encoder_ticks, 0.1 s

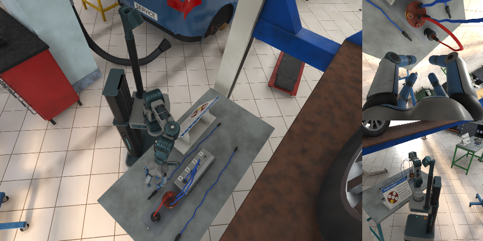R joints 77 -18 0 96 50 60 17, 149 -550 305, -21 -39 -89, -52 -73 44, 49, tips 0 -34 157, 34 0 158, 0 34 158, -34 0 157. Torso joints 586. Base. Camera 264 -809 1363, 0 52 -86, 100 6 4
2919,1846,2052,3138,2619,2730,2240,49,0,-34,157,34,0,158,0,34,158,-34,0,157,586,0,0,2048

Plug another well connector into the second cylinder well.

2898,1798,2058,3219,2705,2616,2123,50,0,-34,157,34,0,158,0,34,158,-34,0,157,585,0,0,2048
